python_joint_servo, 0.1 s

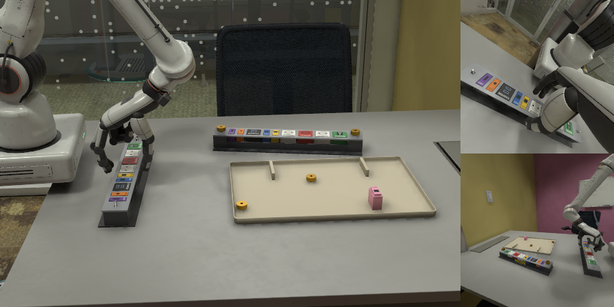R joints 11 13 130 -28 89 151, 311 -80 62, -1 1 -100, -99 13 1, 68, tips 21 21 177, 34 110 178, 9 110 178, -14 59 90, -30 56 83. Torso joints 451. Base. Camera 443 -1548 741, 8 91 -41, 100 -10 -2
arm.servo_j([0.199, 0.231, 2.268, -0.495, 1.550, 2.642])
arm.gripper.move(0.068)
arm.move_thumb(0.021, 0.021, 0.177)
arm.move_index(0.034, 0.110, 0.178)
arm.move_middle(0.009, 0.110, 0.178)
arm.move_ring(-0.014, 0.059, 0.090)
arm.move_little(-0.030, 0.056, 0.083)
torso.move(0.451)
base.move(0.000, 0.000, 0.000)

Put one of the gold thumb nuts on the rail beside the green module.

arm.gripper.move(0.066)
arm.move_thumb(0.021, 0.023, 0.177)
arm.move_middle(0.009, 0.111, 0.178)
arm.move_ring(-0.014, 0.058, 0.093)
arm.move_little(-0.030, 0.056, 0.084)
